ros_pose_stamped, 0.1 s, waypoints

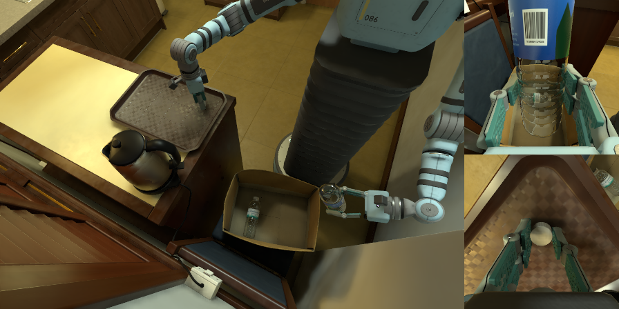R 350 -490 1038, 1 0 -100, 71 71 1, 29. L 491 73 975, 21 -90 -38, -97 -25 5, 54. Camera 755 -72 1720, -34 -27 -90, -45 89 -10
right_pose: {position: {x: 0.3503, y: -0.4898, z: 1.0383}, orientation: {x: 0.384, y: 0.924, z: 0.001, w: 0.003}}
right_gripper: {position: 0.0285}
left_pose: {position: {x: 0.4913, y: 0.0733, z: 0.9748}, orientation: {x: 0.665, y: -0.498, z: 0.426, w: 0.358}}
left_gripper: {position: 0.0543}

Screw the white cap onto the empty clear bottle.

right_pose: {position: {x: 0.3767, y: -0.4539, z: 1.0683}, orientation: {x: 0.357, y: 0.932, z: 0.067, w: 0.013}}
right_gripper: {position: 0.0187}
left_pose: {position: {x: 0.4916, y: 0.0742, z: 0.9744}, orientation: {x: 0.664, y: -0.501, z: 0.424, w: 0.358}}
left_gripper: {position: 0.0510}
